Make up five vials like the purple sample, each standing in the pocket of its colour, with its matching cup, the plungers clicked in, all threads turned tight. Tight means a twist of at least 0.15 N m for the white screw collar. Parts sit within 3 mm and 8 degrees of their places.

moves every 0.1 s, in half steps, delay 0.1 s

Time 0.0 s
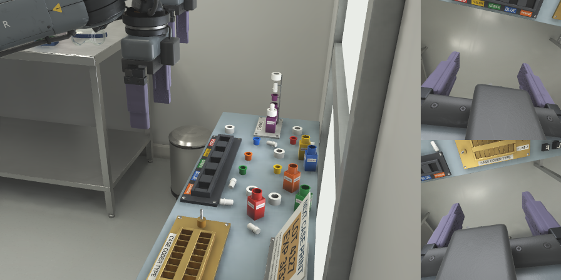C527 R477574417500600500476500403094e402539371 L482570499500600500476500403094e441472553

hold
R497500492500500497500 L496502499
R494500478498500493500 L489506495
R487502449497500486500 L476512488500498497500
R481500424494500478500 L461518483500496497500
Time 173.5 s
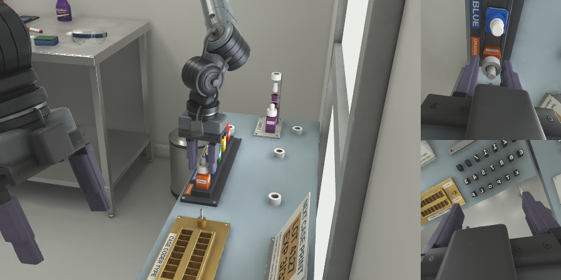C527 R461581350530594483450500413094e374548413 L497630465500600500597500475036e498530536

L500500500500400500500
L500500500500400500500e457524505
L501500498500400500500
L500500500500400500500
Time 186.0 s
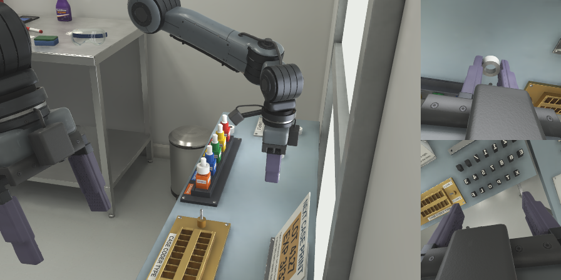C527 R461581350530594483450500413094e374548413 L535628458499600501484501401027e467550507

L423452548509408505500
L416468553509408505500
L413482554510412503500
L414496552510422503500
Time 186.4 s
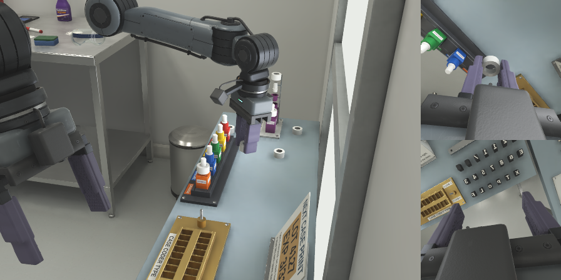C527 R461581350530594483450500413094e374548413 L516616470494600504558507419027e438550510

L418508550508436502500
L443526536504458500500
L470540518502478501500
L491540504
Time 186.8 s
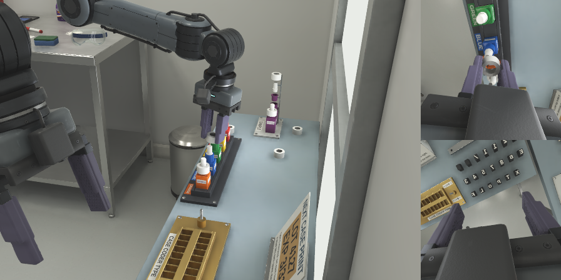C527 R461581350530594483450500413094e374548413 L502618479491599505585510448027e428547516

L498534499500498500500
L500520500
hold
hold
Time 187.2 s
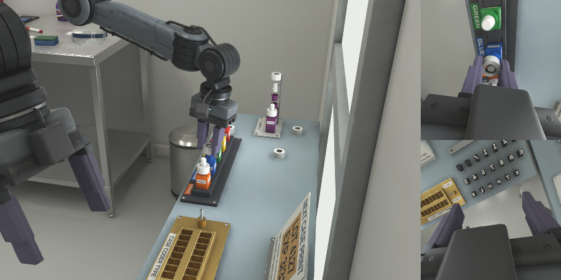C527 R461581350530594483450500413094e374548413 L501625480490599505587511451027e428547517

hold
L503502499
L505504498
L504506497
L501506498
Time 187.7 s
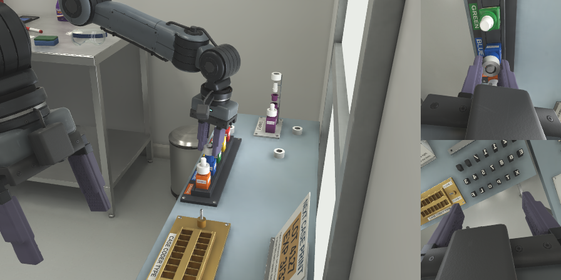C527 R461581350530594483450500413094e374548413 L501626480490599505587511451027e429548517

L499504502
L496504503
L496504503
L497504501
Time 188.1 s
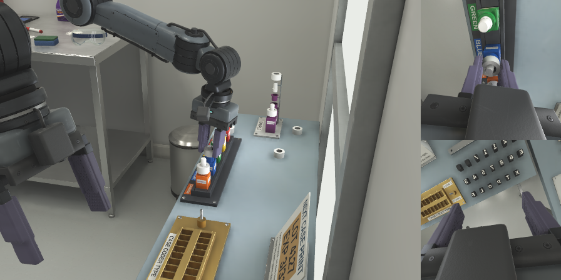C527 R461581350530594483450500413094e374548413 L501627480490599505587511451027e429548517

hold
L500502500
hold
hold
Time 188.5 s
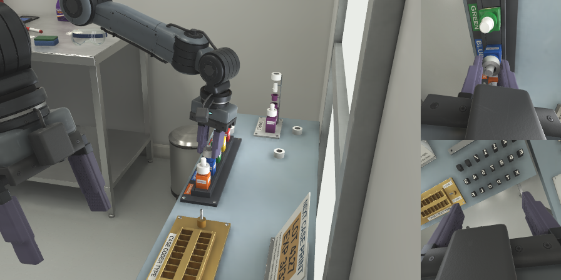C527 R461581350530594483450500413094e374548413 L501628480490599505587511451027e429548517

L501502498497500494500
L501504498493500487500
L500508500493500487500
L500508500494504490500
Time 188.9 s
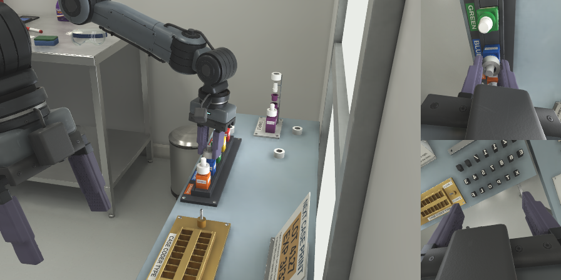C527 R461581350530594483450500413094e374548413 L501628480495600503587506451027e428547519

L500506500498530495500
L500506500499558497500e519500528
L500506500500582500500
L500506500500600500500
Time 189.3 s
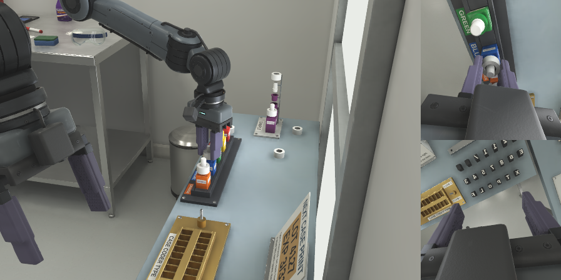C527 R461581350530594483450500413094e374548413 L501629480500600501574501433027e428546524

L500506500498606499500
L500506500498606499500e548498538
L501504498500608500500
L501504498500608500500
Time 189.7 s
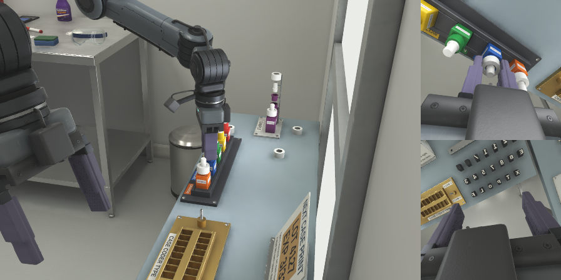C527 R461581350530594483450500413094e374549413 L501629480500600501496501400027e439546533

L501504498500606500500e573488545
L500504500499606502500
L500504500499608502500
L498504499500608500500
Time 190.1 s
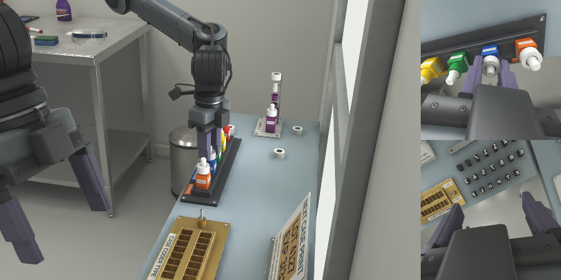C527 R461581350530594483450500413094e374548413 L501629480500600500425500434027e455543542

L498504499500608500500
L498504499499606502500
L498504499499606502500
L498504499500608500500
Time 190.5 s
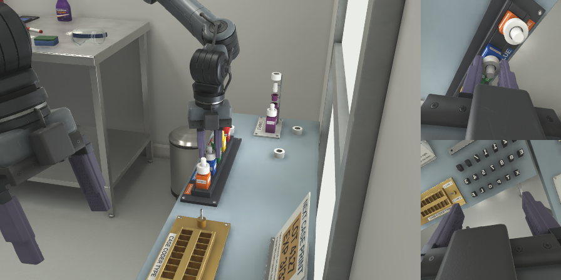C527 R461581350530594483450500413094e374548413 L501629480501600500400501509027e471537548

L498504499500608500500
L497504501501608503500
L497502501502608501500
L497502501500606500500
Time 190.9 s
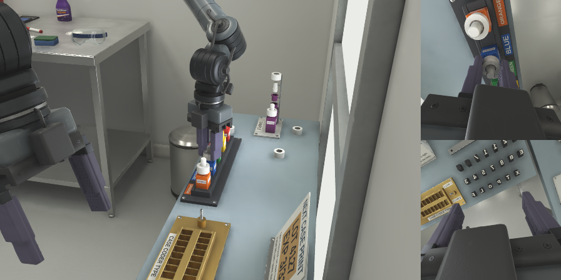C527 R461581350530594483450500413094e374548413 L501629479500600500431501572027e481532549

L499504502500606500500
L499502502502606501500
L499502502502606501500
L499502502500606500500
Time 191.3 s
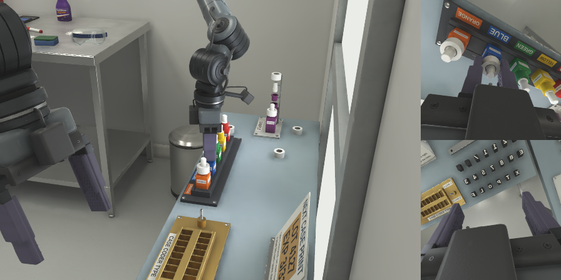C527 R461581350530594483450500413094e374548413 L501629479500600500505500600027e490527549

L499502502500606500500
L499502502502606501500e523488490
L499502502502606501500
L499502502500602500500
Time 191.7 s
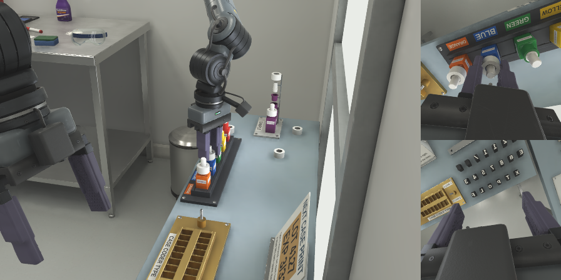C527 R461581350530594483450500413094e374548413 L501629479500600500576501565027e497523547

L499502502500590500500
L500502500500572500500
L500502500500540500500
hold
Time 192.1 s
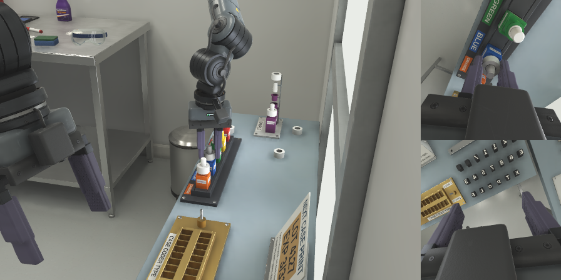C527 R461581350530594483450500413094e374548413 L501629479500600500600500503027e502520545

L500502500501502498500
hold
hold
L502502501500498500510
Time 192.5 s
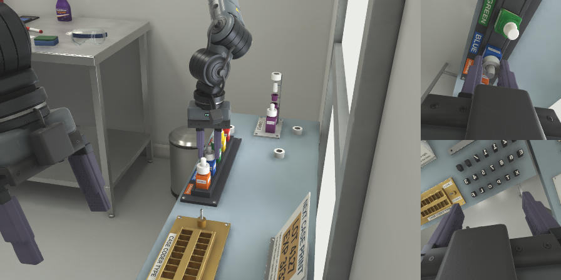C527 R461581350530594483450500413094e374548413 L501629480500600500600500496027e502520545

L502500501500498500509
hold
hold
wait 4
L498500499500496500500
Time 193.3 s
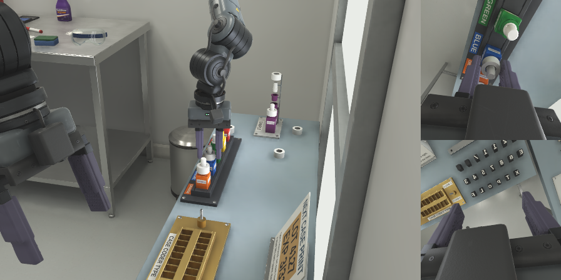C527 R461581350530594483450500413094e374548413 L501629480500600500600500497036e502520545

L498500499500470500500
L500500500500442500500
L500502500500418500500
L500500500500402500500
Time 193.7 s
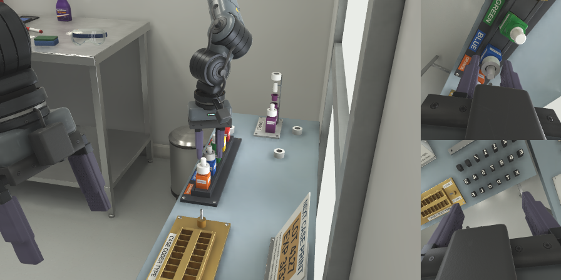C527 R461581350530594483450500413094e374548413 L501629480500600500598500520036e501521546

L498500499500396500500
L500500500500396500500
L500500500500396500500
L500500500500396500500
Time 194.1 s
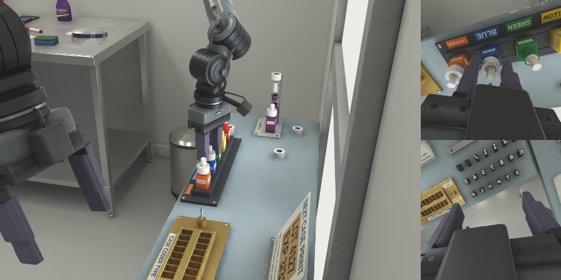C527 R461581350530594483450500413094e374548413 L501629480500600500556500583036e495524548

L500500500500396500500
L500500500500394500500e460524504
L500500500500394500500
L500502500500396500500
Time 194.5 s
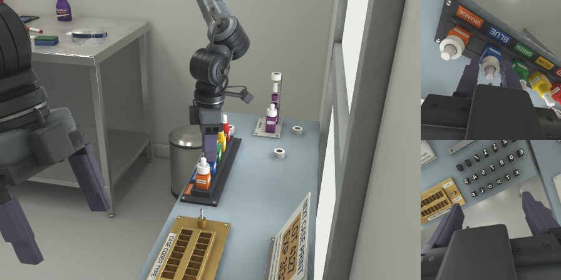C527 R461581350530594483450500413094e374548413 L501629480500600499479501598036e487529549

L501500498500396500500
L501500498500396500500
L500500500500396500500
L500500500502396501500e438528488
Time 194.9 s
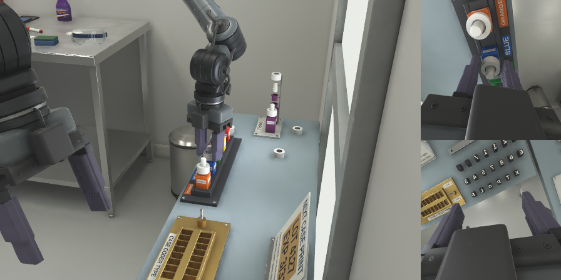C527 R461581350530594483450500413094e374549413 L501629479500600499415501553036e478534549

L498500499502394501500
L498500499500394500500
L500500500501396498500
L502500501501396498500
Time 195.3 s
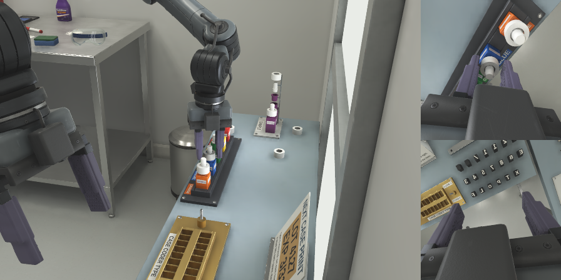C527 R461581350530594483450500413094e374548413 L501629479500600500403500474036e464540546

L501500498500396500500
L500500500500398500500
L500500500500412500500
L500500500501430498500
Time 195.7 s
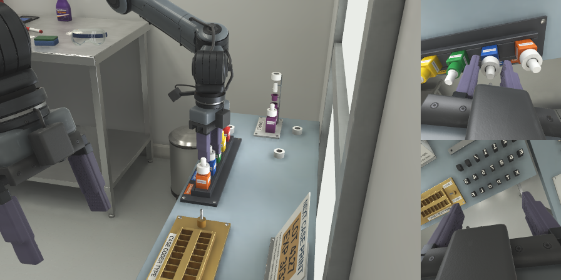C527 R461581350530594483450500413094e374548413 L501629480500600500459500409036e444545536

L500500500501462498500
L500500500500488500500
hold
L501500498500502500479
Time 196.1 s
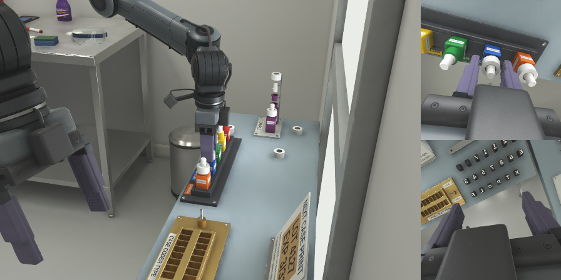C527 R461581350530594483450500413094e374548413 L501630480500600500483500401036e441545534

hold
hold
hold
hold
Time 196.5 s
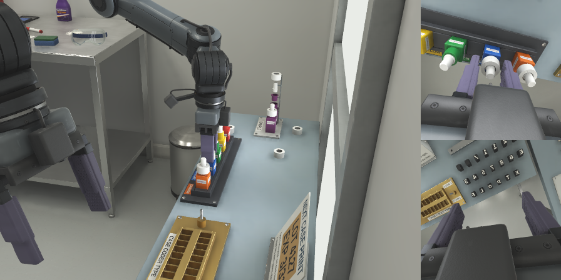C527 R461581350530594483450500413094e374548413 L501630480500600500482500402028e441546534

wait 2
L500502500
L500504500500504500500
L500504500500528500500
L500504500500558500500
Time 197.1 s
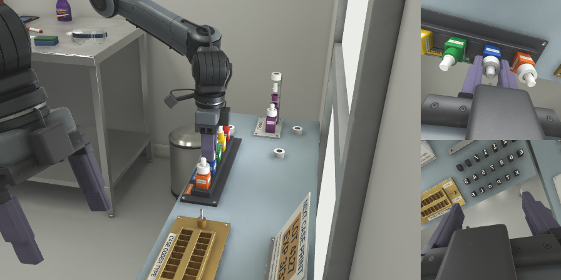C527 R461581350530594483450500413094e374548413 L501630480500600500478500402027e443545535

L500504500500582500500
L500504500500598500500
L500504500498606499500
L500502500498608499500
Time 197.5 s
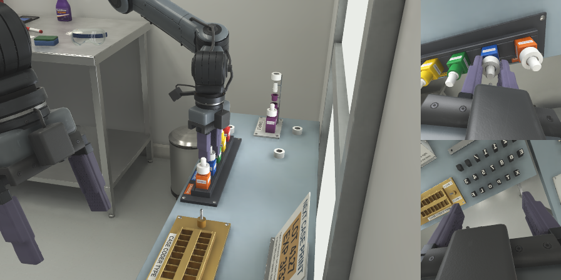C527 R461581350530594483450500413094e374548413 L501630480500600500431500428027e452543540

L500502500500608500500
L500502500500606500500
L500502500500606500500
L498502499500606500500
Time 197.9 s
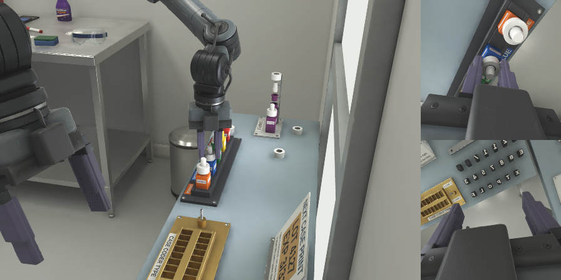C527 R461581350530594483450500413094e374548413 L501630480500600500401500511027e473536548

L498502499500606500500
L498502499500606500500
L498502499499604502500
L498502499499604502500
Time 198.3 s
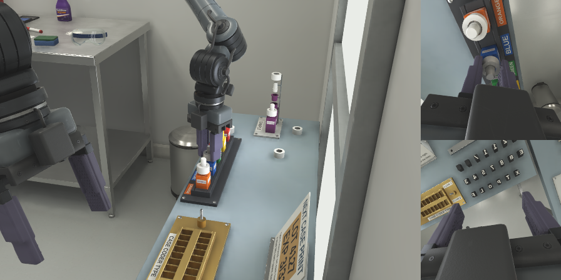C527 R461581350530594483450500413094e374548413 L501630480500600500432500574027e482532549

L498502499500606500500
L498502499500606500500
L498502499499604502500
L497502501499604502500
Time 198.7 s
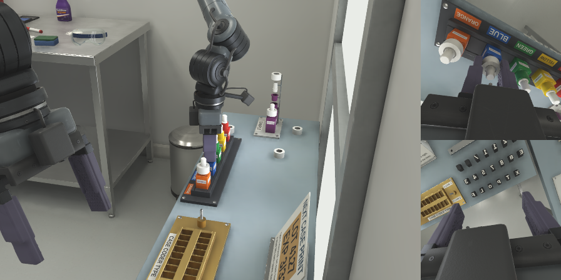C527 R461581350530594483450500413094e374548413 L501630479500600500506500600027e491527548

L497500501500604500500
L497500501500606500500
L499500502501606503500
L499500502501604503500
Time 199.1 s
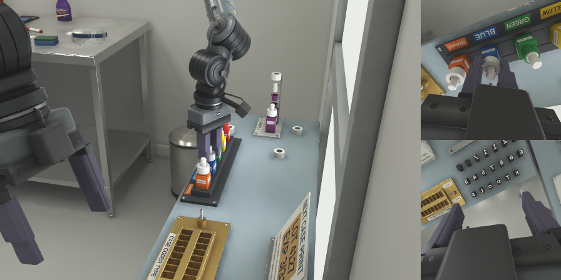C527 R461581350530594483450500413094e374548413 L501630480500600500582500557027e500522546

L500500500500592500500
L501500498500572500500
L499500497500544500500
hold
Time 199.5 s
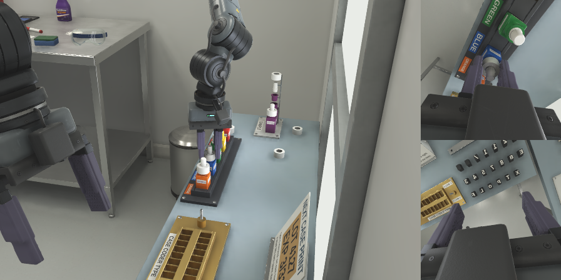C527 R461581350530594483450500413094e374548413 L501630480500600500600500505027e503520545

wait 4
L498500499
hold
hold
L498500499499504502510
L498500499499504502509
hold
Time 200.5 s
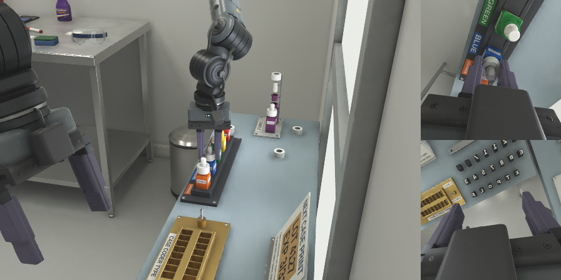C527 R461581350530594483450500413094e374548413 L501630480500600500600500499027e503520544

L498500499500504500500
hold
hold
L500492500
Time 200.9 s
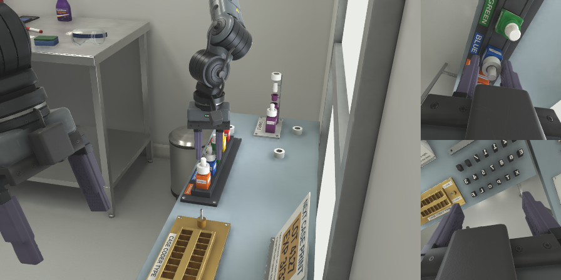C527 R461581350530594483450500413094e374548413 L501630479500600500600500497036e503520544

L500480500
L505464503500496500504
L509452505500492500500
L527454517500474500500
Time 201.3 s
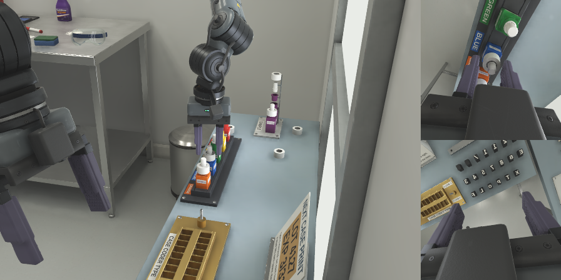C527 R461581350530594483450500413094e374548413 L501625480500600500600500498036e504518546

L552470534500448500500
L569486545500426500500
L573494547500412500500
L570500543500406500500
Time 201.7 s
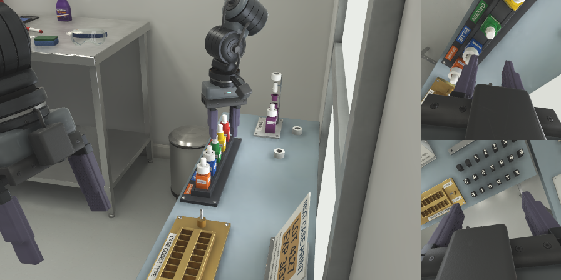C527 R461581350530594483450500413094e374548413 L513618487500600500591500542040e505511553

L566504541500406500500
L562508541500406500500
L561510539500406500500
L562514537500406500500
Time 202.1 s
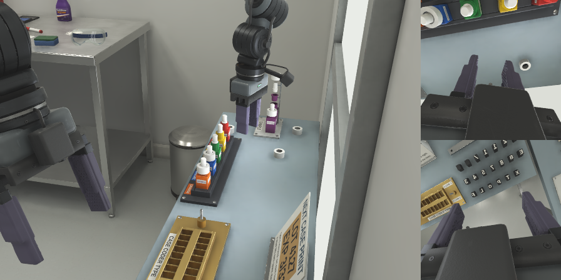C527 R461581350530594483450500413094e374548413 L528619497500600500540500592040e503510555

L561520539500406500500
L561530539501406498500
L561540539501406498500
L550552530500416500500
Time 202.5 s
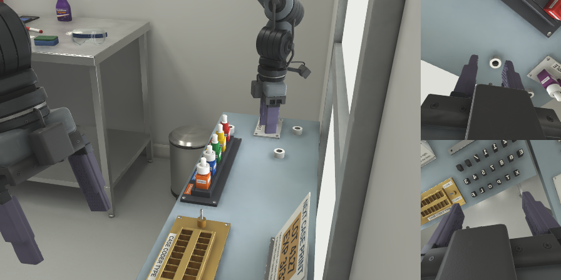C527 R461581350530594483450500413094e374548413 L540624505500600500477500597040e503512554

L533560519500432500500
L516558508501454498500
L505544503501476498500
L502526501501490498500
